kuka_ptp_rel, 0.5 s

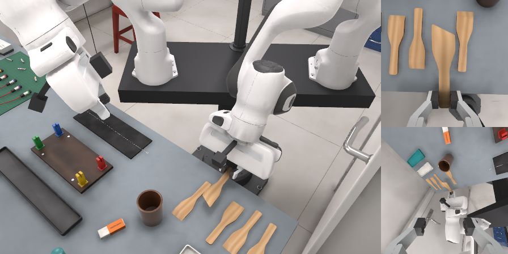R joints -10 3 2 113 34 62 47, 651 -361 311, 18 48 -86, -91 -25 -33, 58. L joints 45 38 -5 107 0 9 5, 610 -98 54, 36 -24 -90, -58 -81 -1, 16. Camera 1082 -182 703, -69 -2 -72, -3 100 0

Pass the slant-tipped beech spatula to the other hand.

R: PTP_REL {A1 5.18, A2 3.30, A3 5.04, A4 1.43, A5 3.07, A6 0.32, A7 -3.17}
L: PTP_REL {A1 -4.02, A2 -11.83, A3 2.64, A4 14.28, A5 -7.10, A6 -15.03, A7 -10.82}
L: GRIP(0.0)
